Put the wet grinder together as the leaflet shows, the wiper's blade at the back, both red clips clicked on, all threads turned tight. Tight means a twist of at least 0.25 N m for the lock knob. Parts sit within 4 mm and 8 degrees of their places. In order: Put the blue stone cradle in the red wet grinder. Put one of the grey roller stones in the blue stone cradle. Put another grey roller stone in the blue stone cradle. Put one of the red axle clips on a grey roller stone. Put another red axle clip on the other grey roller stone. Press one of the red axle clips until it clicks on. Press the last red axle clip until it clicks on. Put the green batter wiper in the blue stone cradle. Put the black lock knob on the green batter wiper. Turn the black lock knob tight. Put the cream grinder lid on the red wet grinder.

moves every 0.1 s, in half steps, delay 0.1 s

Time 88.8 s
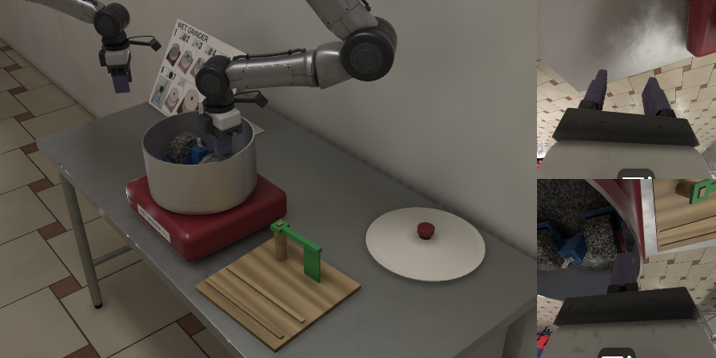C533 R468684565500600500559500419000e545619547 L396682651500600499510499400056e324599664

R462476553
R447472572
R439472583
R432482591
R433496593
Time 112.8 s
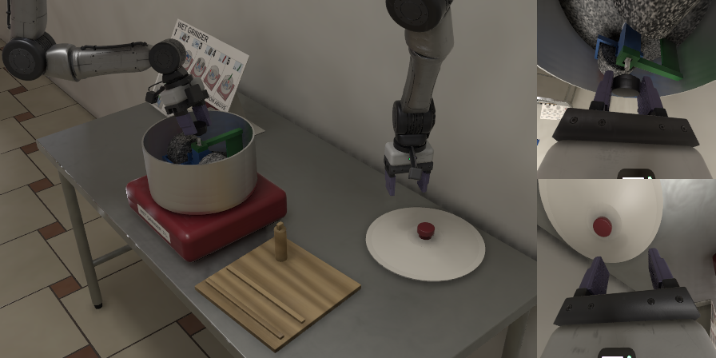C533 R571707554500600500401500487062e563586524 L453682587532591474563500578039e357638607

R548556486500530498500
R533556490500520500500 L498500498
R515546495500510500500
R506530499
R502514500
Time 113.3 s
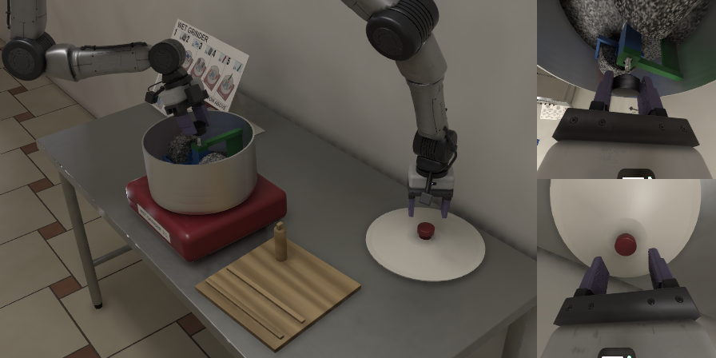C533 R583722551500600500401500513062e556601530 L453682587532591474563500578039e357638607

hold
hold
L500508500500502500500
L500516502
L500524502500502500500
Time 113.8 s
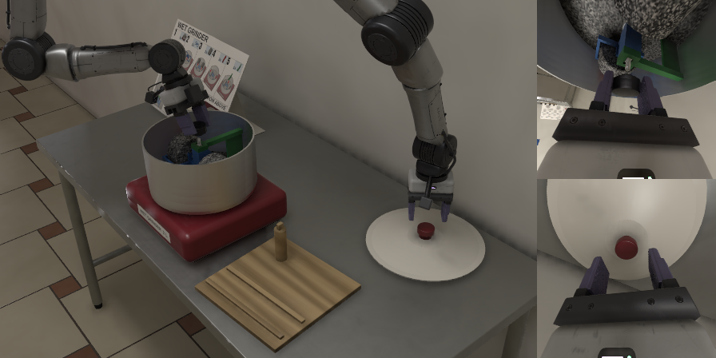C533 R583724551501600500401501513062e555603531 L453682587532591474563500578039e357638607

L500524502
L500522500
L502516500
L500508500
L502504502
